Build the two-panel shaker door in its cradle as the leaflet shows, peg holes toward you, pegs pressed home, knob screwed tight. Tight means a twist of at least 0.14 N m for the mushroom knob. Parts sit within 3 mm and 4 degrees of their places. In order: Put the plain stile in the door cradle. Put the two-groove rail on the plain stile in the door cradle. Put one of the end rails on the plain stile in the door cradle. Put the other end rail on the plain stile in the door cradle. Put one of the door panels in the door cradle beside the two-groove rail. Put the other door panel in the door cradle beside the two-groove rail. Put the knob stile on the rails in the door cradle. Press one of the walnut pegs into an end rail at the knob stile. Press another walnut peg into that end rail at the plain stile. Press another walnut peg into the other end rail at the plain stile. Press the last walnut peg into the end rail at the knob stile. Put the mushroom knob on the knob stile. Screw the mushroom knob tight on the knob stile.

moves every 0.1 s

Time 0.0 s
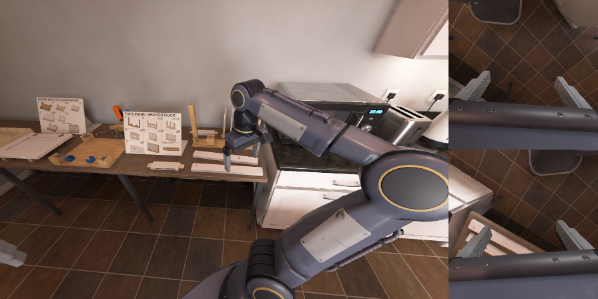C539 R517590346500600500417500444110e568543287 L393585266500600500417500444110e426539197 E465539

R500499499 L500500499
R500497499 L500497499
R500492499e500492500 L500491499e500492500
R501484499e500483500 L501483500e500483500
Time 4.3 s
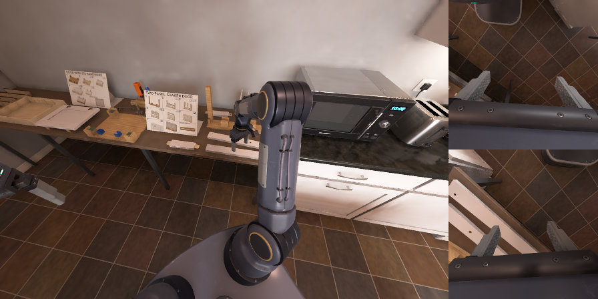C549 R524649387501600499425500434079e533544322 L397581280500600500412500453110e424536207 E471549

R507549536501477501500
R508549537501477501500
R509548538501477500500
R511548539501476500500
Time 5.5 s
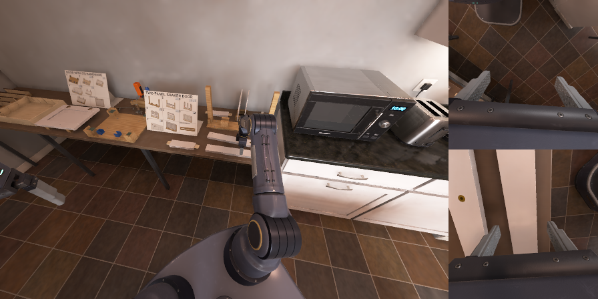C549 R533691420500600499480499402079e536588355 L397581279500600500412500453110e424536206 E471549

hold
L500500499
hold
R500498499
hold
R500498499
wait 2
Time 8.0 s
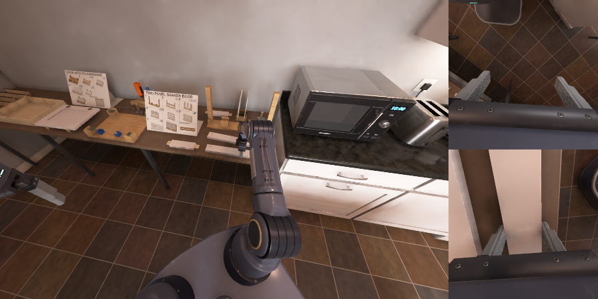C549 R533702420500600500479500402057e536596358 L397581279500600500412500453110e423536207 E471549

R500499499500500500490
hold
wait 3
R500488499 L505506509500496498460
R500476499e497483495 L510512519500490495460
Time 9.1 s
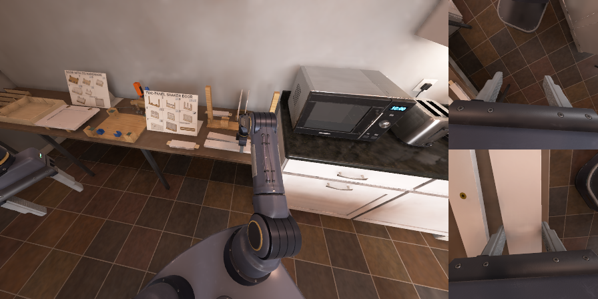C549 R533689419500600500481500402057e536582353 L403588290514599499429509431069e419535217 E471549

R467475468504487504500 L515514524495472487500
R464480466505484505500 L516514524494472486500
R464485467505482505500 L516514524492474486500
R462485467506482505500 L516514525491474486500
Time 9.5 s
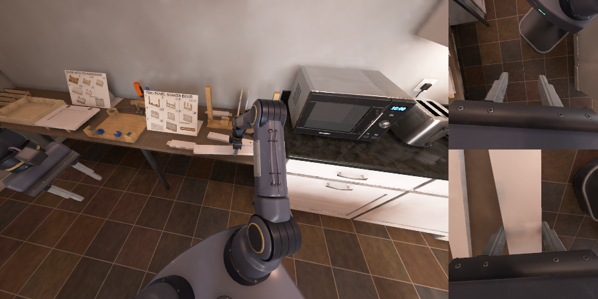C549 R520679407494600506500506400057e535567345 L410594301532595500463513408050e415535227 E471549

R461485467506482505500 L516514525489474486500
R463484468507482504500 L516513524489475487500
R463482468508481504500 L518513524487475487500
R463481468508482504500 L518512524486476486500
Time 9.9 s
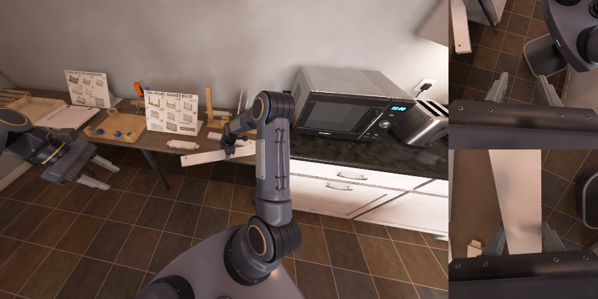C549 R502673392485598514529518406057e535557337 L418601313552586500504497400050e412538239 E471549

R464479468507483504500 L517512524485477486500
R465478469508483503500 L517512524484478486500
R466475470509482503500 L518511524483479487500
R467473470509482503500 L519511524482479487500
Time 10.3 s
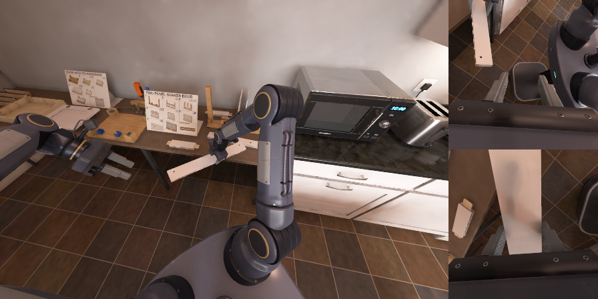C549 R489666382477595520548529417057e534549328 L424605322566575500529474408050e409542251 E471549

R470471471509483502500 L519511523481481487500
R472468471509484502500 L519511522480482486500
R473465472510484502500 L520511522479483486500
R475463473511483502500 L521511522478483486500
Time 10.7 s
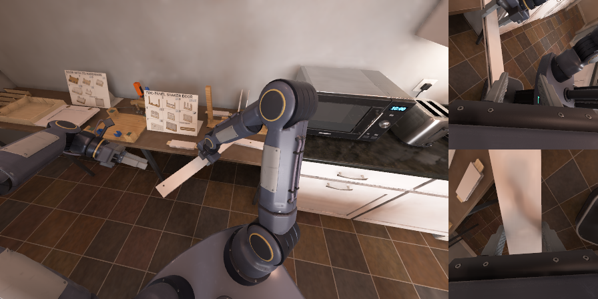C549 R475652369468591527567542439057e534541318 L433611333580560500544440434050e407548262 E471549

R477461474511483501500 L522512521478485487500
R480459475510484501500e511486471 L522512520480487488500
R484457477510486501500e515489472 L521511516486491492500
R487458479509488500500 L518509511492495495500
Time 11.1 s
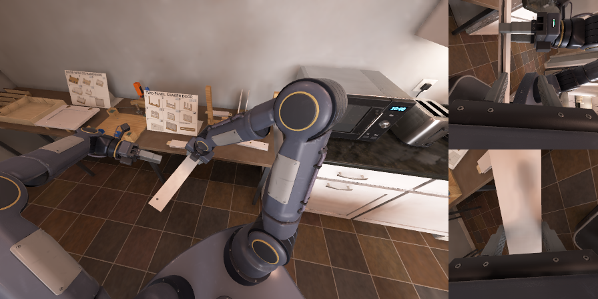C549 R466635359460586533578550463057e539535305 L442616341589546500542418462050e407554273 E471549

R492465484506493500500 L511504504
R494472488503496501500
R498484494
hold
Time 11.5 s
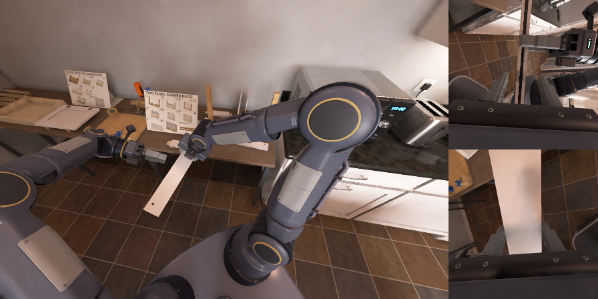C549 R463624354458584535581552472057e545534299 L444617343590544500541416465050e407555275 E471549

R500499499
hold
L501500499
hold
R501499498
hold
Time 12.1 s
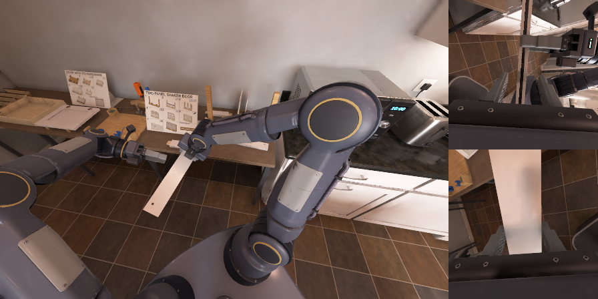C549 R463624354458584534581552472057e545534299 L444617343590544500542416465050e407555274 E471549

hold
hold
L507503498500499500500
L514507498500499501500
L521510498
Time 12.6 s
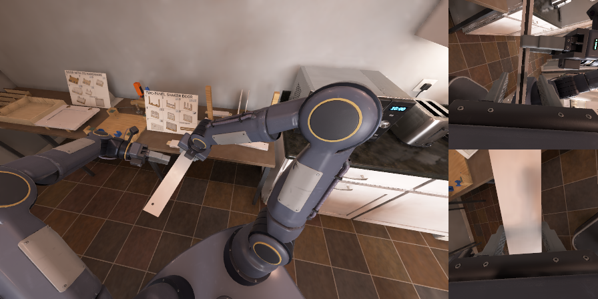C549 R463624354458584535581552472057e545534299 L448619342589545501542416465050e408555274 E471549

L523511499
L525512500
L524511500
L522510499
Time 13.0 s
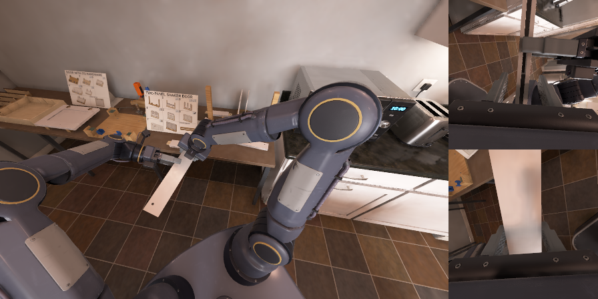C549 R463624354458584535581552472057e545534299 L456624343589545501542416465050e411555276 E471549

L518508499
L510504499
hold
hold
L500499499500499500460
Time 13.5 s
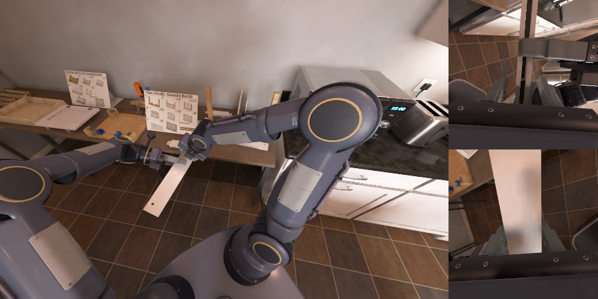C549 R463624354458584535581552472057e545534299 L461626343589545501542416465050e412555277 E471549

L500499499500499500460
L500499499500500500460
hold
L501500499500500500461
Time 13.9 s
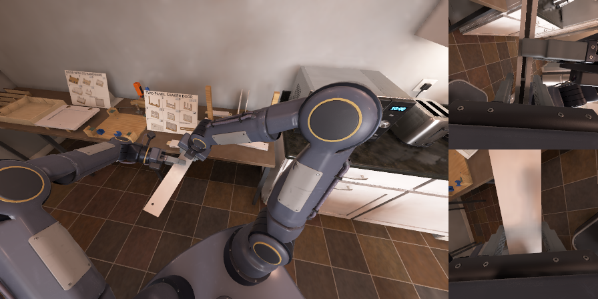C549 R463624354458584535581552472057e545534299 L461626343589545501543416466025e412555277 E471549

hold
L501499498
hold
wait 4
R500500499500501500523
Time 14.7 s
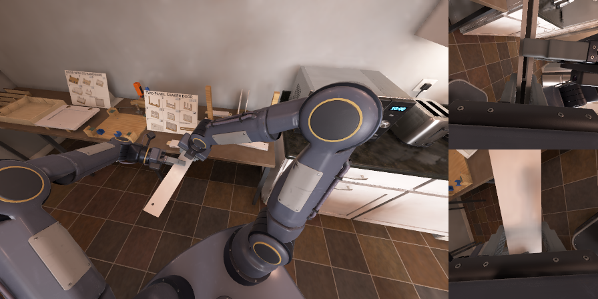C549 R463624354458584534581552472057e545534299 L461626343589545501543416466019e412555277 E471549

hold
hold
hold
hold
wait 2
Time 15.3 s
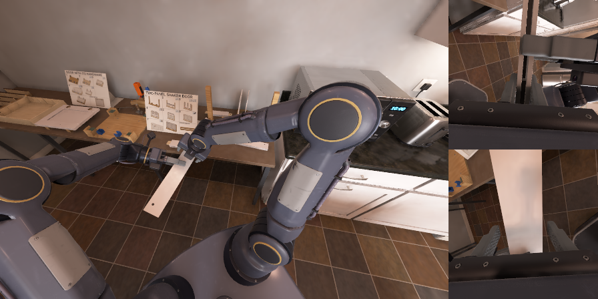C549 R463624354458584535580552471080e545534299 L461626342589545501543416466019e412555277 E471549

hold
R501499499
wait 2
R500498498
R503493496
R507485493
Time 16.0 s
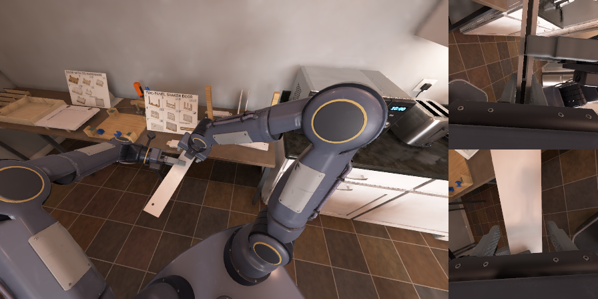C549 R464623353458584535580552471080e546534298 L461626342589545501543416466019e412555277 E471549

R511479490 L498502494502501501500
R513475489 L493509484504503504500
R513475489 L488517475508505508500
R513474489 L485521470511508511500
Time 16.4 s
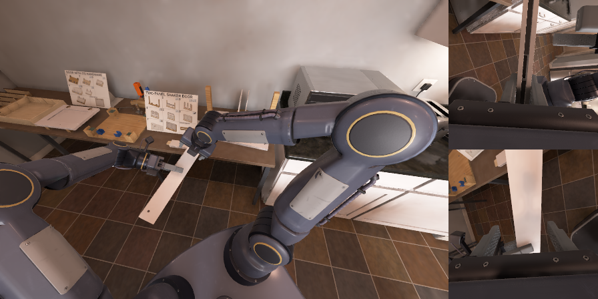C549 R468614350458584535580552471080e555534292 L458630337587550501546421460019e411553275 E471549

R510480491 L485522469513510513500
R505490495 L484523469513511514500
L483524469513512514500
L483524469512512514500
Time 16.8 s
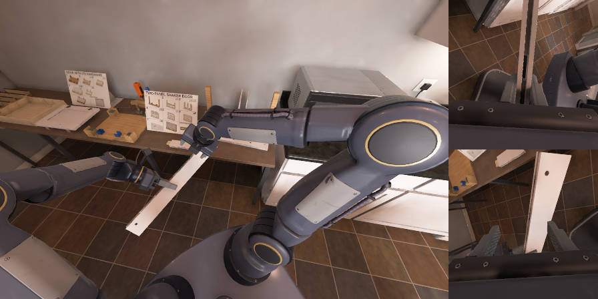C549 R471609348458584535580552471080e559535290 L452640325575566499551440439019e411549268 E471549

L483524469511513514500
L484523469511514514500
L484523470510514513500
L484523470509514513500
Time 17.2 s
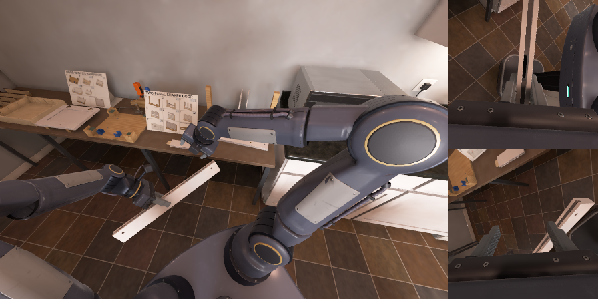C549 R471609348458584535580552471080e559535290 L445651313561580497547461421019e411545263 E471549

L486521474507512511500
L489518479505508507500
L493513485502504503500
L497505493501501501500
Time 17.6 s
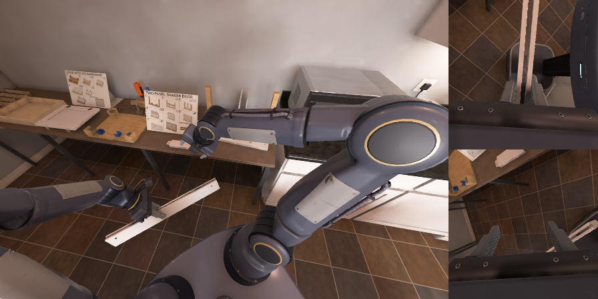C549 R471609348458584535580552471080e559535290 L440659304551586496540472413019e411545261 E471549

hold
L500498500500500500500
hold
hold
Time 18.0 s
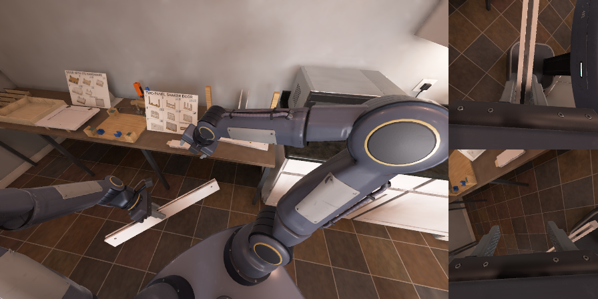C549 R471609348458584535580552471080e559535290 L439659304550586496540472413019e411545261 E471549

B502500499
B507499497
B515497493
L500499500 B524495489
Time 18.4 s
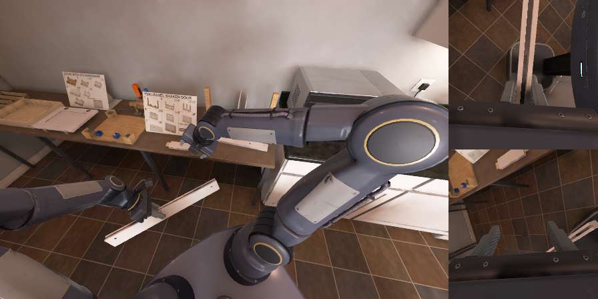C549 R471609348458584535580552471080e559535290 L439659304550586496540473413019e411545260 E471549

B532493486
B540492482
B547490479
B553489476
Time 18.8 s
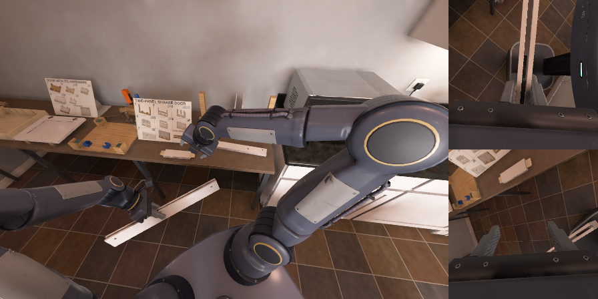C549 R471609348458584535580552471080e559535291 L439659304550586496540473413019e410545261 E471549

B558487474
B564486471
B566485470
B571484467
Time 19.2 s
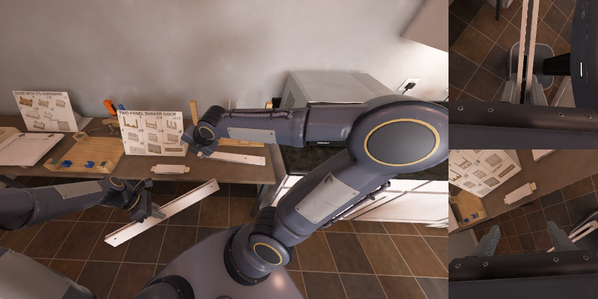C549 R471609348458584535580552471080e560535287 L439659304550586496540472413019e412545257 E471549

B572484467
B575484466
B572484468
B571484468
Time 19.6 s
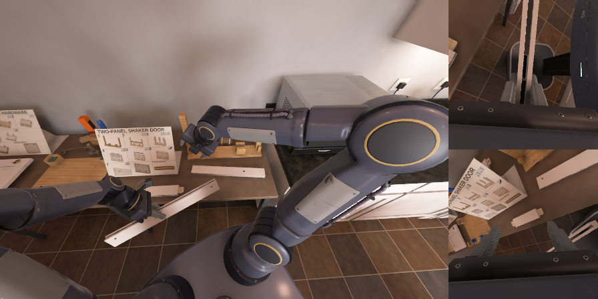C549 R471609348458584535580552471080e560535287 L440659304550586496540472413019e412545256 E471549

B569485468
B567485469
B565486471
B558487474
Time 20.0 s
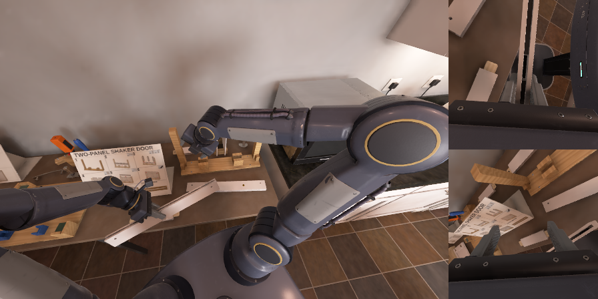C549 R471610348458584534581552471080e560535289 L440659303550586496540472413019e411545260 E471549

B554489475
B547490478
B538492483
B531493486
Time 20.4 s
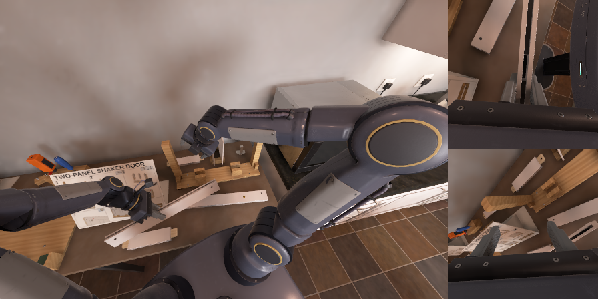C549 R471609348458584534580552471080e560535288 L440659303550586496540472413019e411544258 E471549

B523495490
B515497493
B507499497
hold
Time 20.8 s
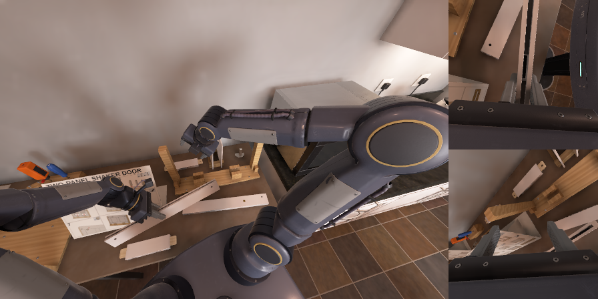C549 R471609348458584535580552471080e560535289 L440659303550586496540472413019e411544260 E471549

hold
hold
hold
hold
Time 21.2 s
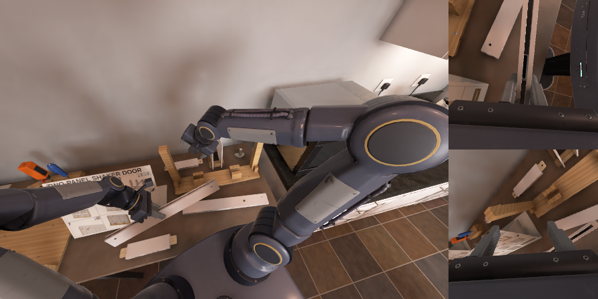C549 R471609348458584535580552471080e559535290 L439659304550586496540472413019e411545261 E471549

hold
hold
R510490502 L512498506
R520480507 L525497515
R532469512 L537497523501501501500
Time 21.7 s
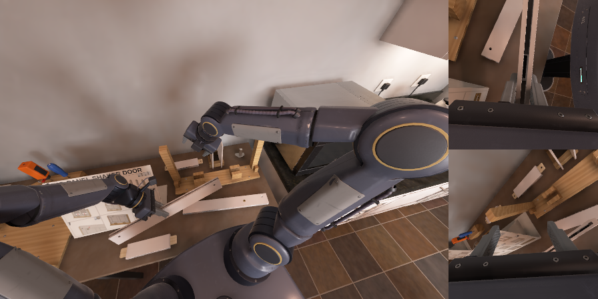C549 R475606349458584535580552471080e563535288 L444659307550586496540472413019e413545263 E471549

R538464516 L541497528503503502500
R541460517 L542499532504504503500
R540460517 L540501534505505504500
R540458518 L539503536506505504500
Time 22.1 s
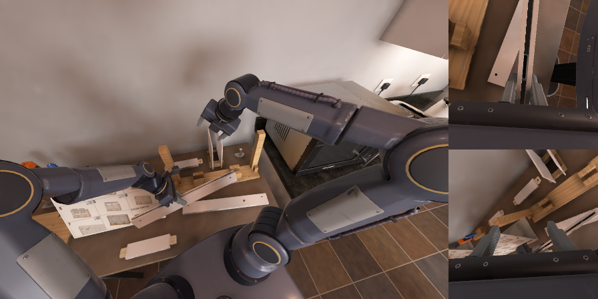C549 R490590356458584535580552471080e571538280 L461659319546589497537478410019e422546273 E471549

R540459518 L537505537506505504500
R540459518 L534507539506505504500
R539460517 L532509541505505505500
R535464515 L528511543505505505500
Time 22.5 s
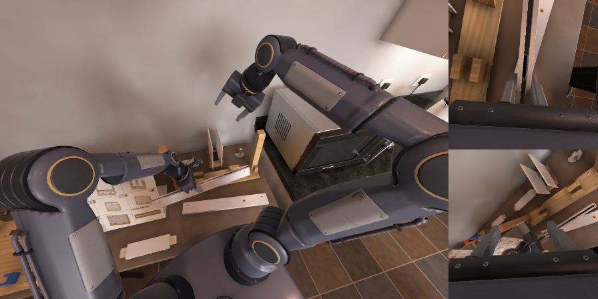C549 R507573364458584535580552471080e572539278 L475663336540592500531487406019e435552284 E471549

R530468512 L525513543505505504500
R523475509 L520515545506505504500
R515482505 L517517545506505504500
R507491502 L512519543505505504500
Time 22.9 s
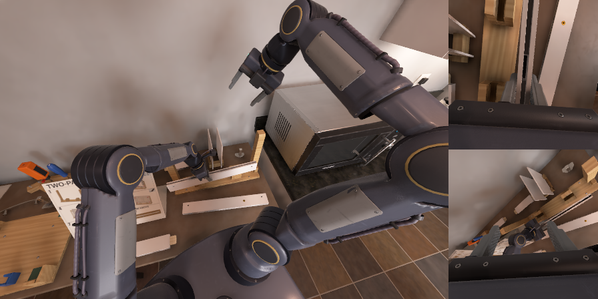C549 R517564368458584534580552471080e571538279 L484668352534594503525494403019e447563295 E471549

L508521540504504504500
L502518530
L499514520
L498507510
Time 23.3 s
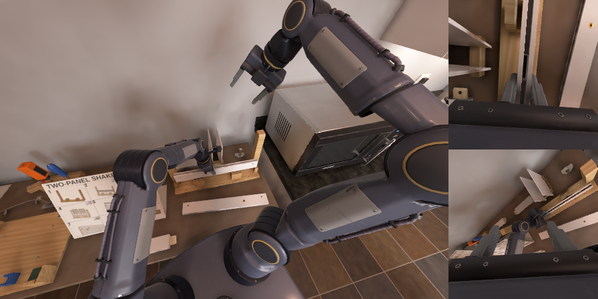C549 R518562368458584535580552471080e570538279 L487677367530595505521499402019e453575302 E471549

L498502503
hold
R500499498
L499498499500501500500
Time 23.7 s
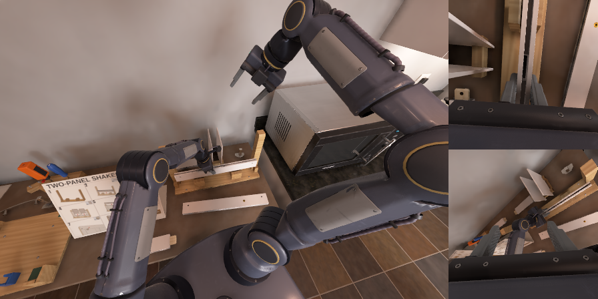C549 R518562368458584535580552471080e570538279 L487678368530595506521499402019e453576303 E471549

hold
L500499499
L500499500501499500500
L500500501
